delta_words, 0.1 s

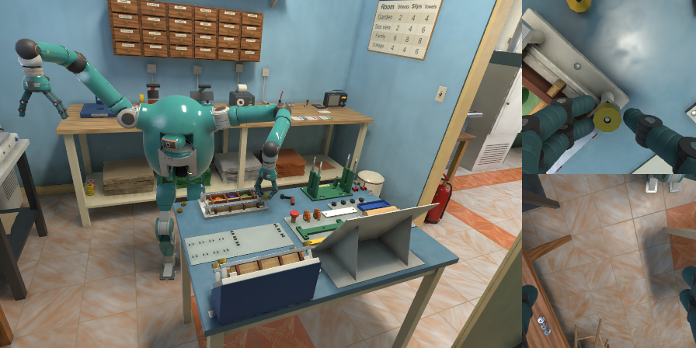R -817 397 1155, 0 100 0, 99 0 17, 126, tips 0 -75 146, 12 74 147, -12 74 147. L 89 729 1229, 0 100 -1, 89 -1 -46, 26, tips 0 22 146, 12 -21 147, -12 -21 147. Base. Camera 805, 4 45 89, 100 -9 0

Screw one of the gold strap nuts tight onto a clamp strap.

R right 0 L left 1 ccw 16 close 20t500494500i500505500m500506500 B500500500
